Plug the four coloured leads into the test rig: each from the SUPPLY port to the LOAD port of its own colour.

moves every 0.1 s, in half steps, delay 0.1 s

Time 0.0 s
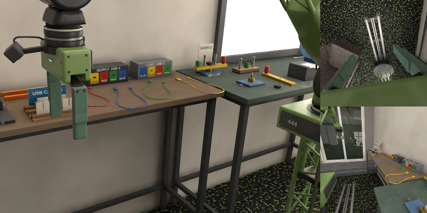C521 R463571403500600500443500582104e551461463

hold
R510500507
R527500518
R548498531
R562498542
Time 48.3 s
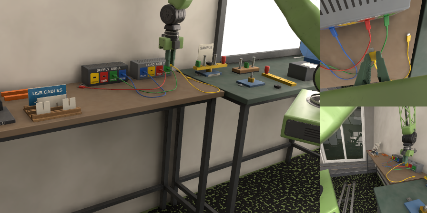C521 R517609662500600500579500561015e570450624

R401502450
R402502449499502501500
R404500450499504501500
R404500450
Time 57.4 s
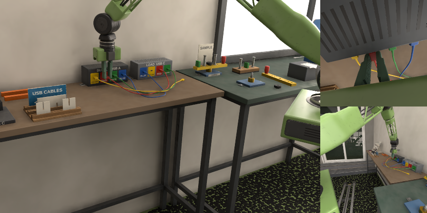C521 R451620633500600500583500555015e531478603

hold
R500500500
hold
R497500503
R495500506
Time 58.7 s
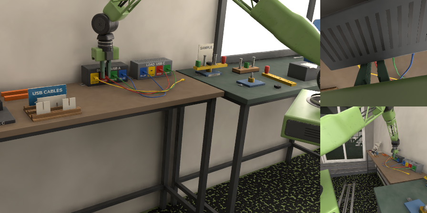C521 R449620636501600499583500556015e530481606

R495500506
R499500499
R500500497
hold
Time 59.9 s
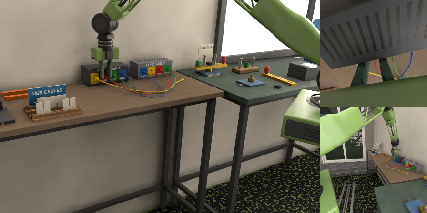C521 R449618636500600501583499556025e530480605

R546464521
R570476533499508501500
R586488540499520501500
R593498544500530500500
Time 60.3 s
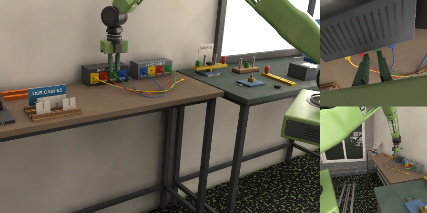C521 R460612641500600500586500552021e537472607

R596500544500534497500
R595500543499540499500
R593502544500544500500
R595500543500548500500
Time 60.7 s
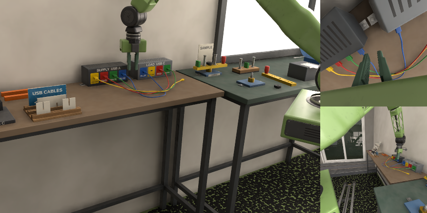C521 R480612650500600500596500527021e548464614

R595500543500550500500
R596498544499552499500
R596498544500552497500
R593500544501550499500
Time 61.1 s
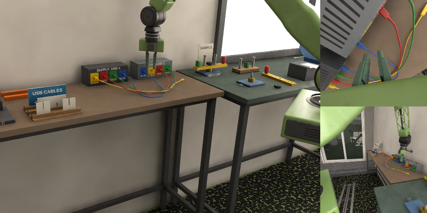C521 R500612660500600500599500490021e558458621

R592500543500548500500
R595500543500544500500
R596502544500542500500
R593506541499536499500
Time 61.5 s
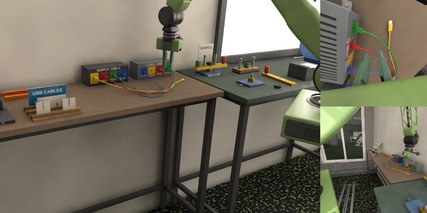C521 R520612669500600500590500457021e569453628

R586514540499530499500
R573518533501522499500
R560518527501512499500
R539514517
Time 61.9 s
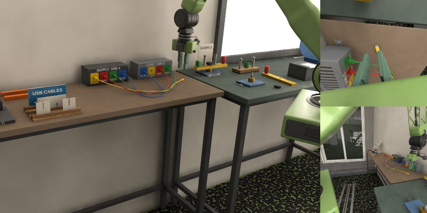C521 R538615677500600500579500439021e578451636

R517508508
hold
hold
hold
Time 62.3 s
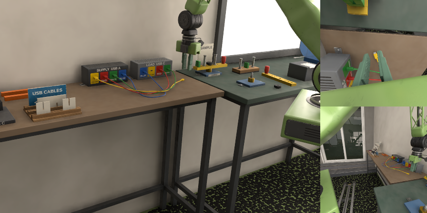C521 R541616678500600500579500439021e581452638

R488504486500494500500
R479506472500490500500
R474506467500490500500
R478504471500492500500
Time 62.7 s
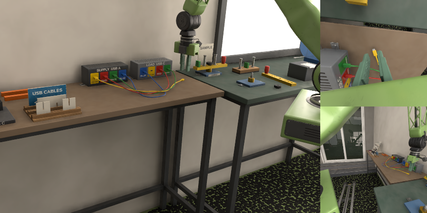C521 R538617674500600500582500442021e579452637

R485504481
R496502493500498500500
hold
hold
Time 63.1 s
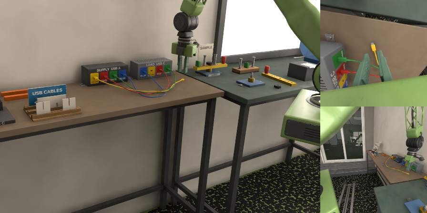C521 R536618671500600500583500445021e576452635

R500518500
R500538500
R500546500
R501540499
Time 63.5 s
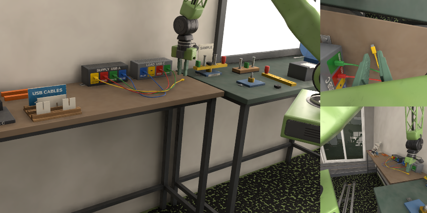C521 R536623671500600500584500445021e574455636

R500530500
R500522500
R500510500
hold
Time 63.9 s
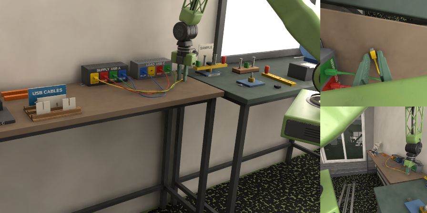C521 R536629671500600500583500445021e571459639

R500502500500500500479
hold
hold
hold
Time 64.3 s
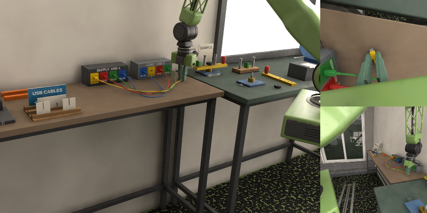C521 R536629671500600500584500445011e570460640

hold
hold
R497480500500498500500
R492460500500494500500
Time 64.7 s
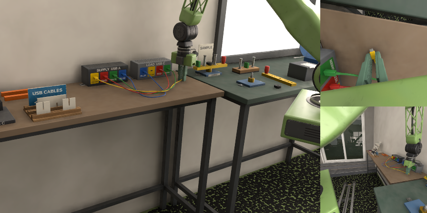C521 R536629671500600500584500445011e570460640

R489448497500480500500
R484452496500466500500
R474454495500452500500
R463456495500442500500
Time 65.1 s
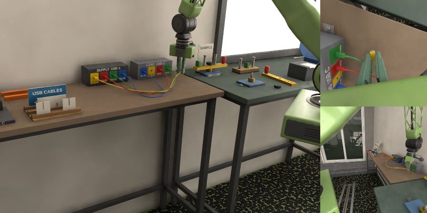C521 R533618671500600500592500461011e574454635

R452468493500436500500
R443484490500432500500
R437494488500432500500
R437498488500434500500
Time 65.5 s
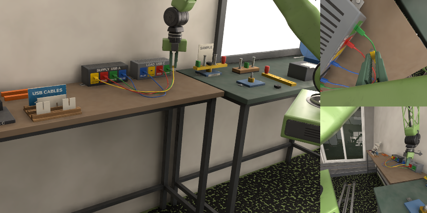C521 R522613669500600500600500508011e572452630

R439500489500440500500
R439504492500448500500
R443514496499460501500
R452526501500474500500
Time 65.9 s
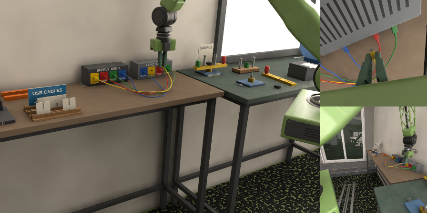C521 R509613667500600500588499548011e565456627

R465534508500488500500
R478532509
R492520506
R497506503
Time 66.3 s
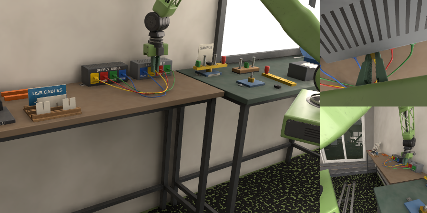C521 R503620668501600500583500555011e559462629

R500500500
hold
hold
hold
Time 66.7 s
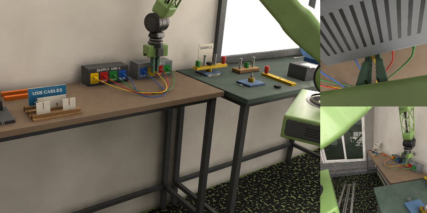C521 R503620668500600500583500555011e558463629

R497500503
R495500506
R496500507
R496500507
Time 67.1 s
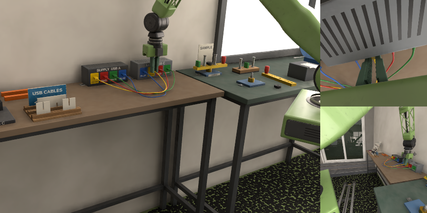C521 R502620669500600500583500555011e558463629

R495500509
R490500513
R489500517
R489500517
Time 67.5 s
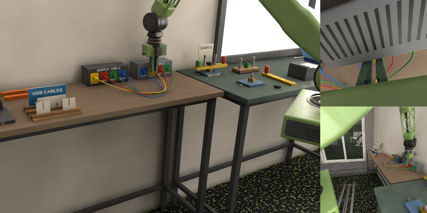C521 R501620670501600499583500555011e557464630

R489500514
R490500513503500503500
R495500506
R500500500
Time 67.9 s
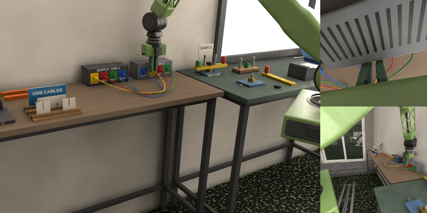C521 R501620670501600499583499556011e557465631

hold
hold
R501500499500500500510
hold
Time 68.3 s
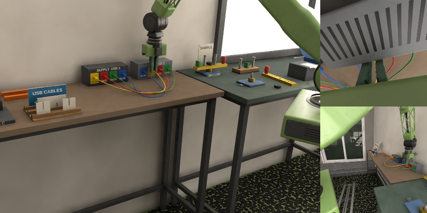C521 R501620671500600500583500556011e558464630

hold
hold
R500498500
R500486500
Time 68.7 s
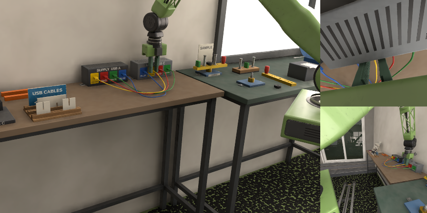C521 R501620670500600500583500556021e558464630

R500470500500500500540
R501452499500500500540
R504440496500500500540
R510428487500500500540
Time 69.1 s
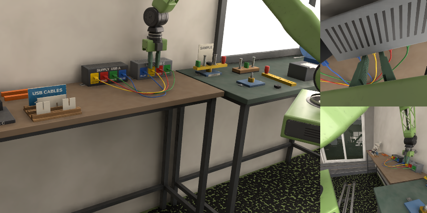C521 R501612670500600500583500556034e560460628

R514422480500500500540
R516424474500500500540
R519434471500500500531
R518450473
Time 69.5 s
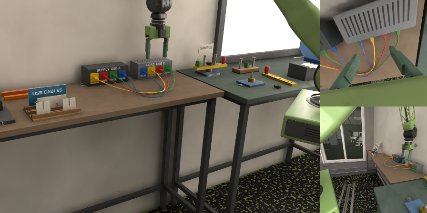C521 R504597666500600500583500556091e568450621

R514462480
R507480490
R503494497
R500500500
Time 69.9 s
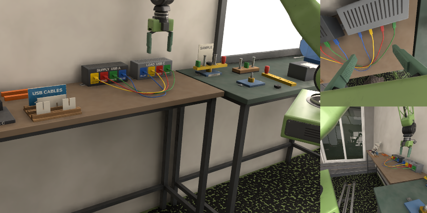C521 R507590662500600500583500556100e574444616

hold
hold
hold
hold
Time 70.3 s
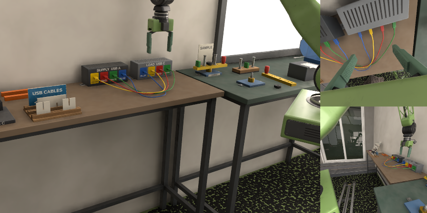C521 R507590662500600500583500556100e574444616

hold
hold
hold
hold
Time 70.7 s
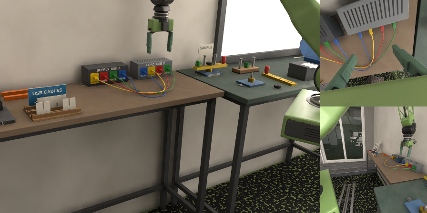C521 R507590662500600500583500556100e574444616

done
